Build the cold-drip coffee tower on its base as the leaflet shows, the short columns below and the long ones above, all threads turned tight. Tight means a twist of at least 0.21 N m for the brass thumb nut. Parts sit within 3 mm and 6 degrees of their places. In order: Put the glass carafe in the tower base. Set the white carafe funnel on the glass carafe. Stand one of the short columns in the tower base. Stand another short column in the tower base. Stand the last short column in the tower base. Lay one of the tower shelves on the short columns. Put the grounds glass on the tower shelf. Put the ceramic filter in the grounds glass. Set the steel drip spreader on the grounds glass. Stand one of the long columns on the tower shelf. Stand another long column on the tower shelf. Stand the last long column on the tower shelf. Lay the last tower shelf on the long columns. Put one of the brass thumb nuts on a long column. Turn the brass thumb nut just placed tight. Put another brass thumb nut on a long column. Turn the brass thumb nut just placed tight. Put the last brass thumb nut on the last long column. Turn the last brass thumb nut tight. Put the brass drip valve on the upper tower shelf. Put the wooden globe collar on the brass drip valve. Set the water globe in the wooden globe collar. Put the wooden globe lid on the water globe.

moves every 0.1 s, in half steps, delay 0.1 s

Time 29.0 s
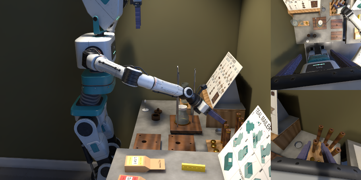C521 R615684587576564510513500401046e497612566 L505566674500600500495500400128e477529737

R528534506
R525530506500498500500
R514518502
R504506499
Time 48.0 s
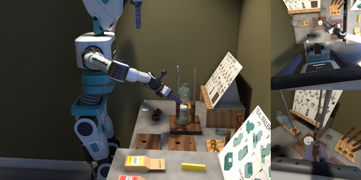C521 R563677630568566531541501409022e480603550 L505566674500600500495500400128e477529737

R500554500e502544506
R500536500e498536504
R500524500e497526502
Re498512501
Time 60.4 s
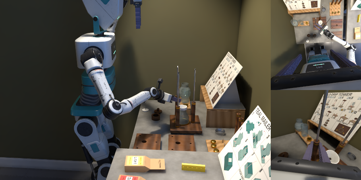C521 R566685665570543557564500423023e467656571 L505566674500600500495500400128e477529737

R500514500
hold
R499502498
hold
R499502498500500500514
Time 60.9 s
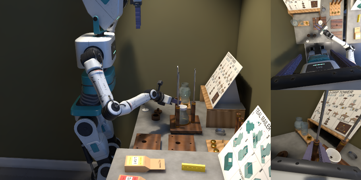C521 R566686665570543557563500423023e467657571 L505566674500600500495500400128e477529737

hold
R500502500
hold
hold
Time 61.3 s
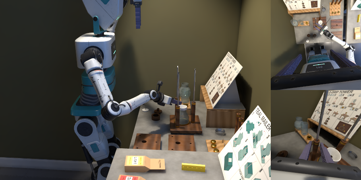C521 R566687664570543557563500423037e467657571 L505566674500600500495500400128e477529737

hold
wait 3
R500498500
hold
hold
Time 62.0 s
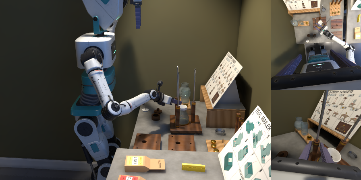C521 R566686665570543557563500423037e467657571 L505566674500600500495500400128e477529737

R500500500
R496498498
R480492485e475506491
R461486467e456502476
R447484452e439492461
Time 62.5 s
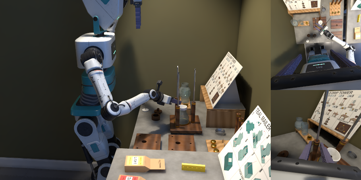C521 R563685662570543557563500423037e462657569 L505566674500600500495500400128e477529737

R441486442503502500500e425486457
R441500429517510502500e394492466
R443512418532518502500e370496480
R448516414544526501500e364498495
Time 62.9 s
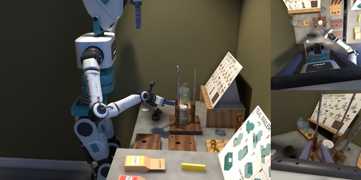C521 R550684648572539557559508420037e440655561 L505566674500600500495500400128e477529737

R453516415550532502500e380492503
R456516418552534502500
R452514420554534504500
R448516421555532502500e441466490
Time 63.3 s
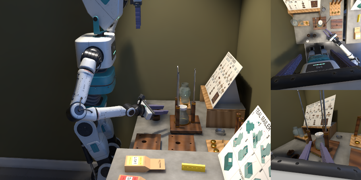C521 R539687631584520551541539417037e418651561 L505566674500600500495500400128e477529737

R445518424555534502489e455468492
R442520426554534504500e456476502
R437520430554534504500
R432520434555534502500
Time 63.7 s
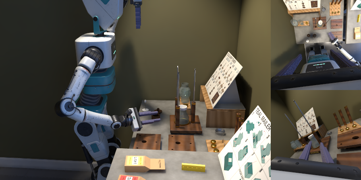C521 R527690615594505535521571433026e408644560 L505566674500600500495500400128e477529737

R429520436555534502500
R425522440555534502500
R420524443555534502500
R418524445554534504500
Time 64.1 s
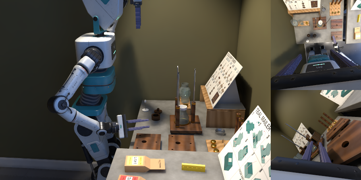C521 R511694601599498511506593463026e399642564 L505566674500600500495500400128e477529737

R417526446551532503500
R418528450541526501500
R424534455528518501500e474492518
R452544469516510500500
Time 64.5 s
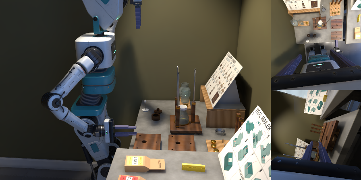C521 R493700590600500490500600496026e392639567 L505566674500600500495500400128e477529737

R482554481
R503552490
R512540496
R508524501
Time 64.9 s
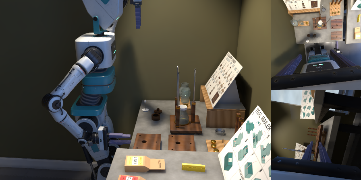C521 R490710586599500488500600500026e395646571 L505566674500600500495500400128e477529737

hold
hold
hold
hold
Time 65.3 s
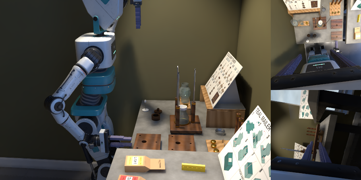C521 R490712587599500488500600500026e395646572 L505566674500600500495500400128e477529737

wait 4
R499502498
hold
hold
hold
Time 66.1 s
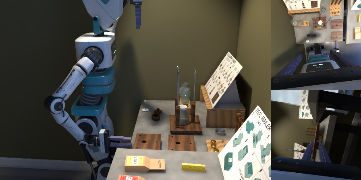C521 R490712586599500488500600500026e395646572 L505566674500600500495500400128e477529737

R516500498
R532500495
R536498494
R535500496
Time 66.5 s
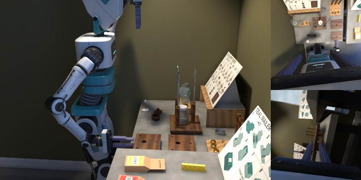C521 R495712586599500488500600500026e397648571 L505566674500600500495500400128e477529737

R535500496
R536500494
R535500496
R530502496
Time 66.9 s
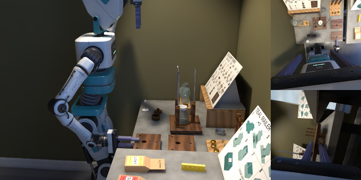C521 R503712585599500488500600500026e400650571 L505566674500600500495500400128e477529737

R516500498
R504500499
hold
R500500500500498500474
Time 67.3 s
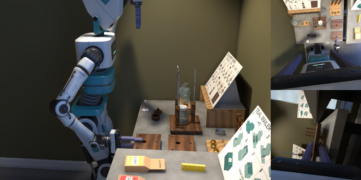C521 R505712584599500487500600500026e401651571 L505566674500600500495500400128e477529737

hold
hold
hold
hold
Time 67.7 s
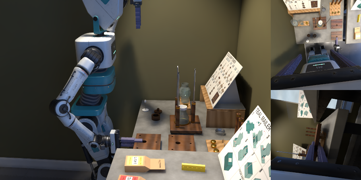C521 R505712584599500488500600500012e402650570 L505566674500600500495500400128e477529737

hold
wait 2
R500474500
R501446502
R512418503e474458477
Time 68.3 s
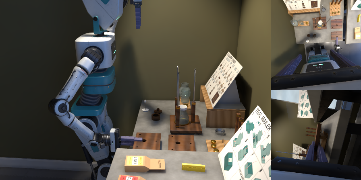C521 R505707584599501488499600500012e400647568 L505566674500600500495500400128e477529737

R525402506e478458479
R550398509e492470481
R572400514e504490489
R582402517e510508500
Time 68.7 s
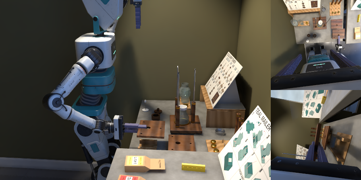C521 R516686586599501488499600500012e397640564 L505566674500600500495500400128e477529737

R582402517e514518504
R582404517e522530508
R583404518e538536503
R583402518e563534486
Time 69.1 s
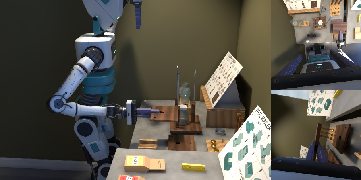C521 R534665590599501488499600500012e402646565 L505566674500600500495500400128e477529737

R583402518e589522468
R583404518e606512460
R584404516e615506465
R584406516e619502473
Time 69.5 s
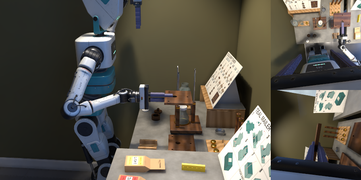C521 R552645594599501488499600500012e424649557 L505566674500600500495500400128e477529737

R583406518
R581406525500498497500
R577408536
R563416557
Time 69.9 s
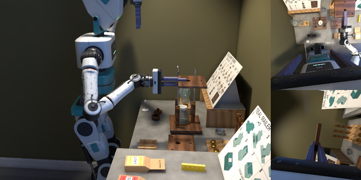C521 R569624599599500489500600500012e451650558 L505566674500600500495500400128e477529737

R546430581
R518454603
R492478616500498500500
R473496621
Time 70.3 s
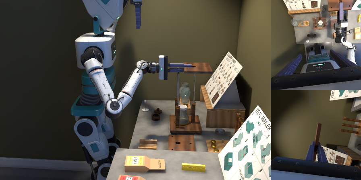C521 R574614620599501489499600500012e474656575 L505566674500600500495500400128e477529737

R466508616
R468514599500498497500
R477518577
R486526550e498514530
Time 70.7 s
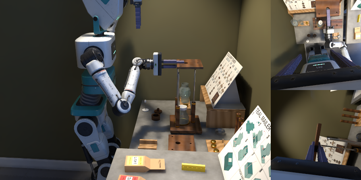C521 R568617642599500489500600500012e478662593 L505566674500600500495500400128e477529737

R491530525
R496520508
hold
hold
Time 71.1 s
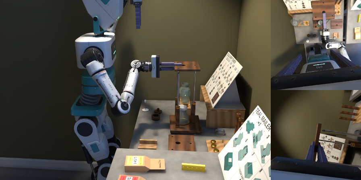C521 R567621645599500490500600500012e477664594 L505566674500600500495500400128e477529737

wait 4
R500500500
R500504500
R500508500
R500508500500498500500
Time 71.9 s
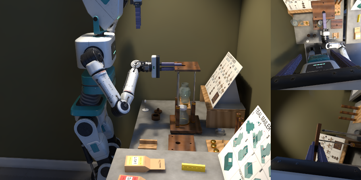C521 R567622645599500490500600500012e476664594 L505566674500600500495500400128e477529737

R500508500
R500506500
R500508500
R500508500
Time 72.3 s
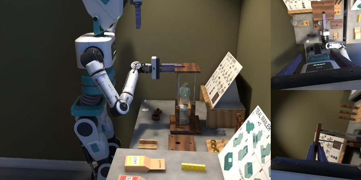C521 R567624645600500491500600500012e475664593 L505566674500600500495500400128e477529737

R499508498
R499508498
R498506501
hold
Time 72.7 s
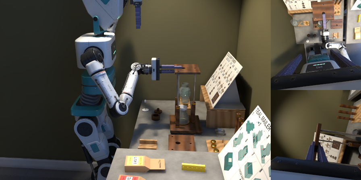C521 R567626645600500491500600500012e474665592 L505566674500600500495500400128e477529737

hold
R498524501
R498550501
R500586500
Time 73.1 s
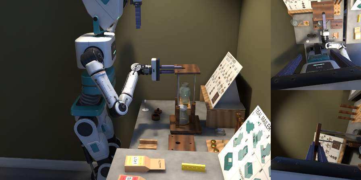C521 R567627645600498491502600500012e471665591 L505566674500600500495500400128e477529737

R500584500e462512484
R498588501e465508484
R498588501e467508490
R499590498e471508495
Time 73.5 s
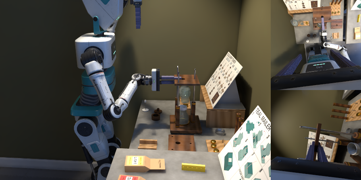C521 R567647645600500491500600500012e463668588 L505566674500600500495500400128e477529737

R499588498e476508499
R500586500e481506502
R500580500
R500562500
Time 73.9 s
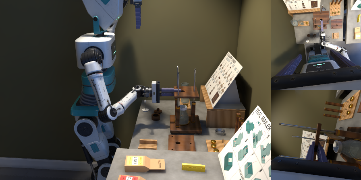C521 R567667645600500491500600500012e459669588 L505566674500600500495500400128e477529737

R498546501
R498532501
R500522500
R499510498
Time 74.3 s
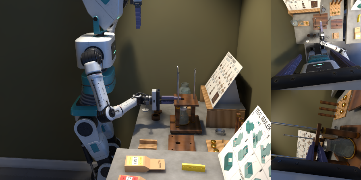C521 R567676645600500491500600500012e457670589 L505566674500600500495500400128e477529737

hold
hold
R499502498498500501511
hold
